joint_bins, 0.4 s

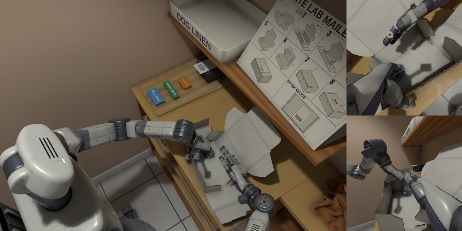R joints 42 41 -48 78 131 -63 -36, 534 -114 866, -41 70 -58, 65 67 36, 29, tips 56 104 74, 27 143 97, 4 153 102, -17 142 101, -40 123 85. L joints 49 13 -52 96 35 -98 38, 528 9 829, -27 8 -96, -91 30 29, 76, tips 15 -1 124, 22 -94 124, 4 -90 125, -12 -86 121, -27 -87 109. Torso joints 639. Base. Camera 189 -404 1894, 30 50 -81, 79 -60 -8

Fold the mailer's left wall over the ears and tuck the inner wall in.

119 141 123 159 105 155 101 79 128 128 128 128 128 128 128 128 128 128 128 128 128 128 128 128 128 128 128 128 128 128 192 128 128 128 128 128 128 128 128 128 128 128 128 128 128 128 128 128 128 128
